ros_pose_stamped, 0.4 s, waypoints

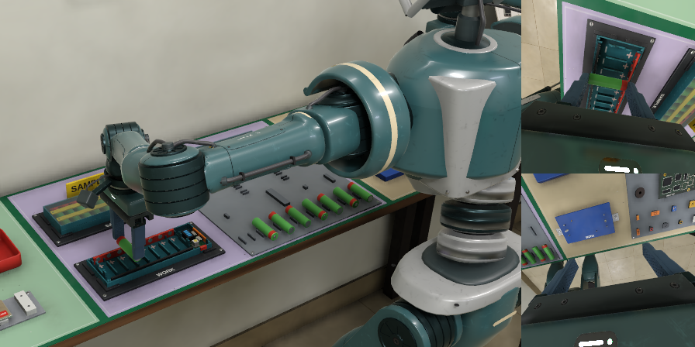R 313 -322 221, -1 -1 -100, -1 -100 1, 110. L 327 467 62, 0 -1 -100, 100 0 0, 63. Base. Camera -739 1025 934, 67 -54 -52, -60 -80 5
right_pose: {position: {x: 0.3131, y: -0.3216, z: 0.2207}, orientation: {x: 1.000, y: -0.005, z: -0.004, w: 0.004}}
right_gripper: {position: 0.1100}
left_pose: {position: {x: 0.3269, y: 0.4667, z: 0.0620}, orientation: {x: 0.708, y: 0.706, z: -0.002, w: 0.003}}
left_gripper: {position: 0.0628}
base: {forward: 0.0000, left: 0.0000, turn_left: 0.000}

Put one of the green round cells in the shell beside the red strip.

left_pose: {position: {x: 0.3352, y: 0.5093, z: 0.0496}, orientation: {x: 0.708, y: 0.706, z: 0.000, w: 0.002}}
left_gripper: {position: 0.0528}
base: {forward: 0.0002, left: 0.0001, turn_left: 0.000}
